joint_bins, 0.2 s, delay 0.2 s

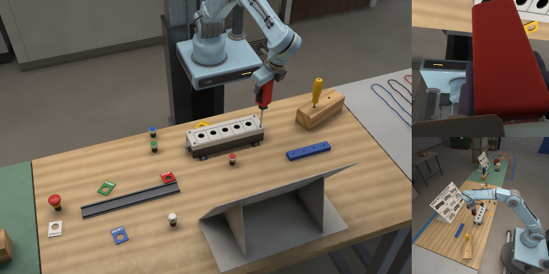R joints 1 38 8 66 -45 111 -52, 614 12 242, -25 -10 -96, 38 -92 0, 41. Torso joints 507. Base. Camera 1671 -550 1170, -67 22 -70, 33 95 -2

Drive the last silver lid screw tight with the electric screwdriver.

121 123 128 129 127 135 132 113 128 128 128 128
